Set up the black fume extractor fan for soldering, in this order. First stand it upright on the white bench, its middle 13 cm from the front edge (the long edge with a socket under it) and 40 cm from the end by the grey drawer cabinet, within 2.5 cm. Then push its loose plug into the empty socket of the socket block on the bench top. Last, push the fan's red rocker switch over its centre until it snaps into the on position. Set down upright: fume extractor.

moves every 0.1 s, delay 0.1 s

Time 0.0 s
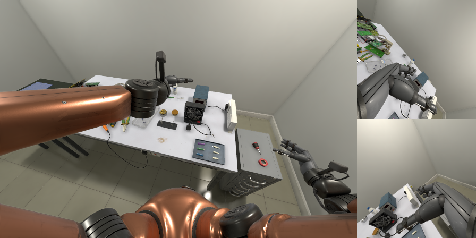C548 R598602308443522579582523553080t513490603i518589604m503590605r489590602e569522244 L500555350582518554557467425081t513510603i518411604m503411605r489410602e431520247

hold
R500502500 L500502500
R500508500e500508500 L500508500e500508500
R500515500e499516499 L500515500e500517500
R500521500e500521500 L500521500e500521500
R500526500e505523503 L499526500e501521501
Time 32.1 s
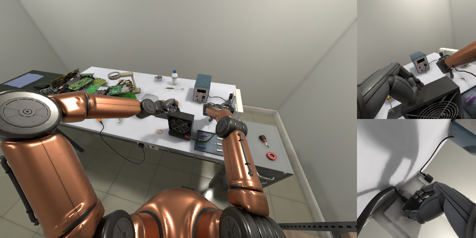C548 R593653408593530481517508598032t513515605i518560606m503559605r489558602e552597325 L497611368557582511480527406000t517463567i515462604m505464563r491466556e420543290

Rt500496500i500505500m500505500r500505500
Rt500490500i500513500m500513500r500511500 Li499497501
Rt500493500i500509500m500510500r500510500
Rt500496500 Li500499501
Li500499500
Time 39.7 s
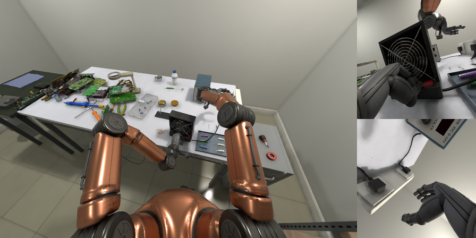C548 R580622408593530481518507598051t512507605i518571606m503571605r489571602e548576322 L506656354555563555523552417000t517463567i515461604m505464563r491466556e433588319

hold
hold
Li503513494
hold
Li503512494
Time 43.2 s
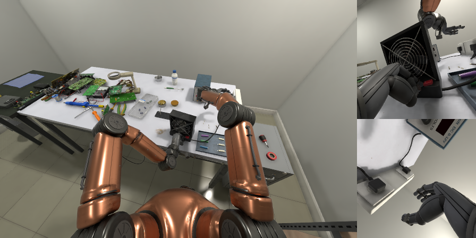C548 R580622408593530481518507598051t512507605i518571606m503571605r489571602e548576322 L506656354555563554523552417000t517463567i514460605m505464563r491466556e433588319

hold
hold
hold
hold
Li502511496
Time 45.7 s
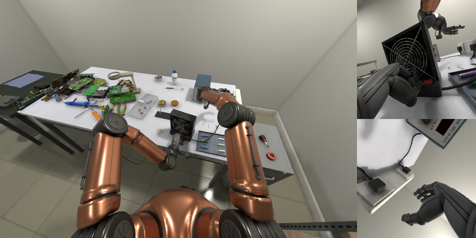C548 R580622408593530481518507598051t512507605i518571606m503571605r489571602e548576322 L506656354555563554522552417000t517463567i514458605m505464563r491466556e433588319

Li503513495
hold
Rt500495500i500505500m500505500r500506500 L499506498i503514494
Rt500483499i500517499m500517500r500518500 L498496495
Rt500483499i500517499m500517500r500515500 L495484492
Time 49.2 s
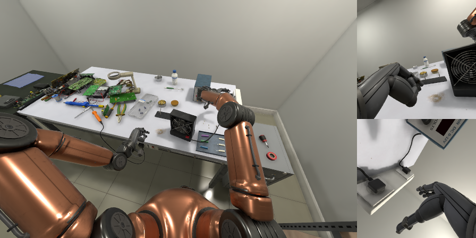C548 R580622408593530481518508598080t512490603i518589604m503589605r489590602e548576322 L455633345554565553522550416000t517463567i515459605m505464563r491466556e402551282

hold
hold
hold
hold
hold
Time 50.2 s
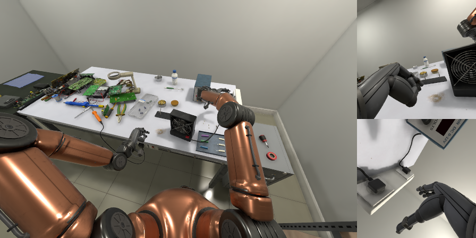C548 R580622408593530481518508598080t512490603i518589604m503589605r489590602e548576322 L455633345554565553522550416000t517463567i515459605m505464563r491466556e402551282

hold
hold
hold
hold
hold
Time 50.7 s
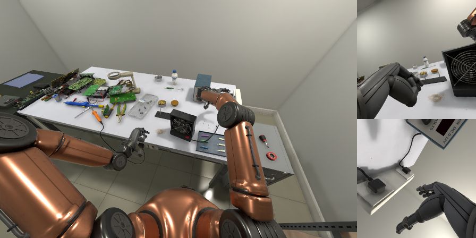C548 R580622408593530481518508598080t512490603i518589604m503589605r489590602e548576322 L455633345554565553522550416000t517463567i515459605m505464563r491466556e402551282

hold
hold
hold
hold
hold
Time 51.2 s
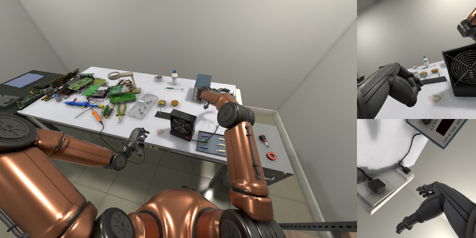C548 R580622408593530481518508598080t512490603i518589604m503589605r489590602e548576322 L455633345554565553522550416000t517463567i515459605m505464563r491466556e402551282

hold
hold
hold
hold
hold
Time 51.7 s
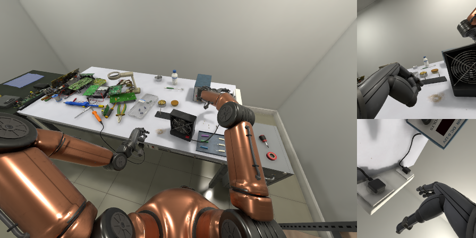C548 R580622408593530481518508598080t512490603i518589604m503589605r489590602e548576322 L455633345554565553522550416000t517463567i515459605m505464563r491466556e402551282

hold
hold
hold
hold
hold
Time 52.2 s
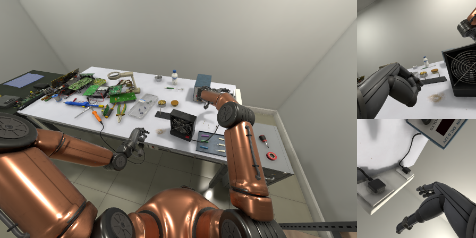C548 R580622408593530481518508598080t512490603i518589604m503589605r489590602e548576322 L455633345554565553522550416000t517463567i515459605m505464563r491466556e402551282

hold
hold
hold
hold
hold
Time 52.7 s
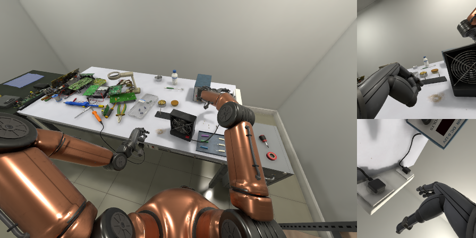C548 R580622408593530481518508598080t512490603i518589604m503589605r489590602e548576322 L455633345554565553522550416000t517463567i515459605m505464563r491466556e402551282

hold
hold
hold
hold
hold
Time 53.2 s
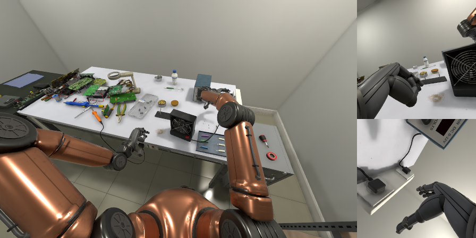C548 R580622408593530481518508598080t512490603i518589604m503589605r489590602e548576322 L455633345554565553522550416000t517463567i515459605m505464563r491466556e402551282

hold
hold
hold
hold
hold
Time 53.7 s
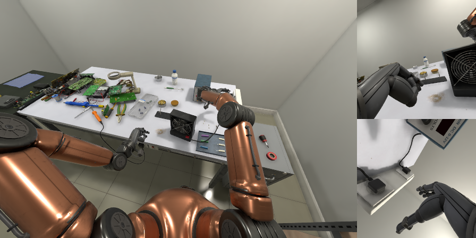C548 R580622408593530481518508598080t512490603i518589604m503589605r489590602e548576322 L455633345554565553522550416000t517463567i515459605m505464563r491466556e402551282

hold
hold
hold
hold
hold
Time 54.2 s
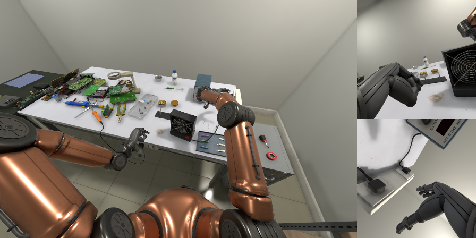C548 R580622408593530481518508598080t512490603i518589604m503589605r489590602e548576322 L455633345554565553522550416000t517463567i515459605m505464563r491466556e402551282

hold
hold
hold
hold
hold
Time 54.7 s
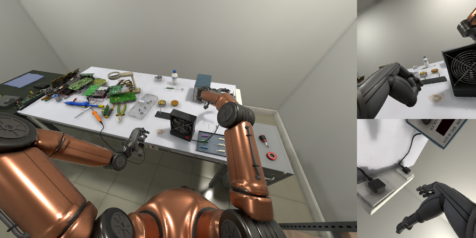C548 R580622408593530481518508598080t512490603i518589604m503589605r489590602e548576322 L455633345554565553522550416000t517463567i515459605m505464563r491466556e402551282

hold
hold
hold
hold
hold
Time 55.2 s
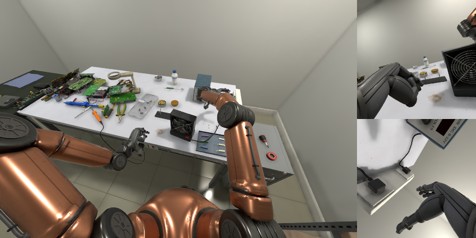C548 R580622408593530481518508598080t512490603i518589604m503589605r489590602e548576322 L455633345554565553522550416000t517463567i515459605m505464563r491466556e402551282

hold
hold
hold
hold
hold
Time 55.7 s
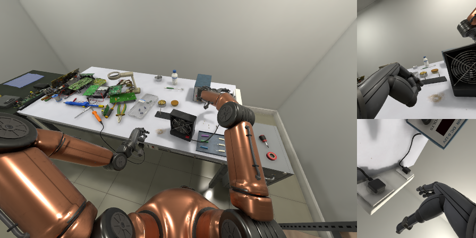C548 R580622408593530481518508598080t512490603i518589604m503589605r489590602e548576322 L455633345554565553522550416000t517463567i515459605m505464563r491466556e402551282

hold
hold
hold
hold
hold
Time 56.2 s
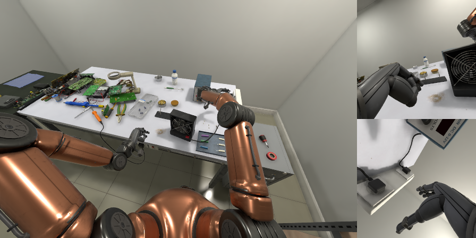C548 R580622408593530481518508598080t512490603i518589604m503589605r489590602e548576322 L455633345554565553522550416000t517463567i515459605m505464563r491466556e402551282

done
